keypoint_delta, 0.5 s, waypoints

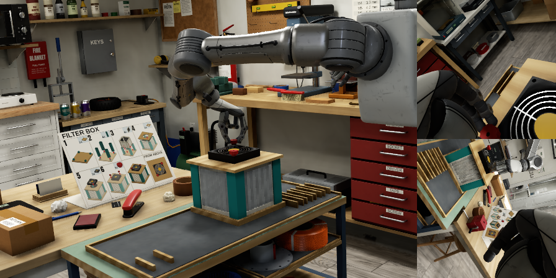R 504 275 2174, -39 82 41, -77 -4 -64, 25, tips 14 22 134, 16 80 135, 7 47 80, -11 43 71. L 57 384 1777, 0 100 0, -95 0 -32, 20, tips 16 -33 134, 26 -68 135, 7 -70 135, -11 -43 68. Base. Camera 617, -1 21 98, 100 7 0

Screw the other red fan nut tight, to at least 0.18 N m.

R501501502503500502496500496t500499499i500500500m500500500r500500499 L499500502522500529481500471t501482494i498509497m499509496r500499494 B500500500
